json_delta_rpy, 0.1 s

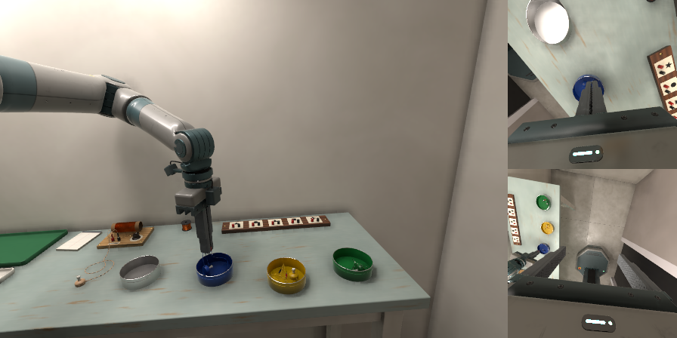R 596 89 504, 0 0 -100, 0 -100 0, 128. L 383 489 65, 0 1 -100, 36 93 1, 3. Camera 500 -37 405, 2 96 -27, 100 -4 -6

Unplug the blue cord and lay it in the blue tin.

{"left": {"position": {"x": 4.5, "y": -5.2, "z": -3.9}, "grip": 0.00}}
